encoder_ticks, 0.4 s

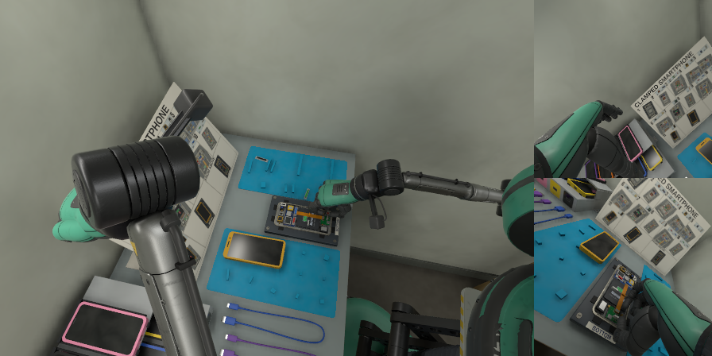R joints -23 34 8 135 28 -68 11, 357 -267 883, 1 1 -100, 99 15 1, 6, tips 17 32 106, 18 62 108, 6 43 75, -10 40 66, -21 40 59. L joints 90 9 -46 70 39 -103 39, 602 40 1254, 0 0 -100, -100 0 0, 96, tips 15 12 123, 21 -106 124, 4 -106 125, -13 -107 122, -28 -104 102. Torso joints 323. Base. Camera 377 127 1617, 20 -51 -84, -94 -35 -1
1781,2434,2134,3580,2370,1276,2173,6,17,32,106,18,62,108,6,43,75,-10,40,66,-21,40,59,3071,2146,1529,2844,2494,878,2490,96,15,12,123,21,-106,124,4,-106,125,-13,-107,122,-28,-104,102,323,0,0,2048

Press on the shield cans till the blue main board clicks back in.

1754,2423,2126,3578,2352,1300,2170,7,17,31,107,17,62,108,6,43,74,-10,40,67,-21,40,59,3071,2147,1530,2846,2494,876,2491,96,15,12,123,21,-106,124,4,-106,125,-13,-107,122,-28,-104,102,323,0,0,2048
